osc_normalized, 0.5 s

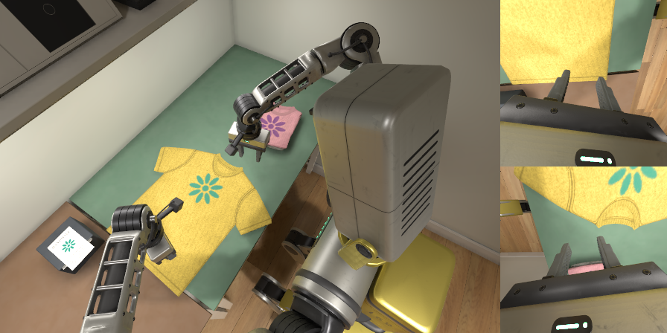R 406 -125 917, 0 0 -100, 96 26 0, 47. L 419 236 920, 0 0 -100, -96 29 0, 47. Base. Camera 137 228 1595, 31 -41 -86, -81 -58 -2

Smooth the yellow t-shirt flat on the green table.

[0.062, 0.132, -0.173, -0.003, 0.006, -0.374, 0.27, -0.011, 0.177, -0.194, -0.005, 0.000, 0.356, 0.27, 0.000, 0.000, 0.000]
